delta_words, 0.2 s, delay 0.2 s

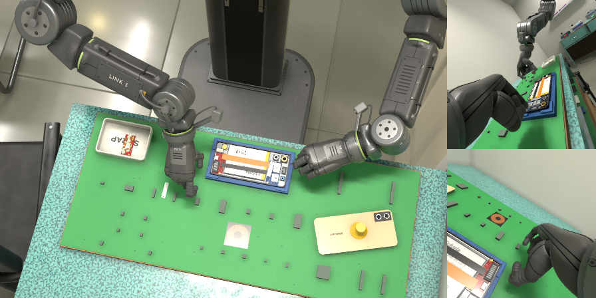R -97 1410 431, 25 97 -5, -19 0 -98, 23, tips 13 15 91, 14 64 92, 5 37 63, -8 34 56, -18 33 50. L 113 1398 458, -51 86 -5, 82 50 26, 0, tips 17 -37 67, 14 -40 104, 5 -36 63, -8 -34 55, -19 -33 50. Base. Camera 1462, -3 94 33, 100 3 0

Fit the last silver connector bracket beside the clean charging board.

R left 77 down 17 near 12 tipright 1 close 1t500500501i500499500m500500500r500500499l500500500 L left 1t500500500i500500500m500500500r500500500l500500501 B500500500
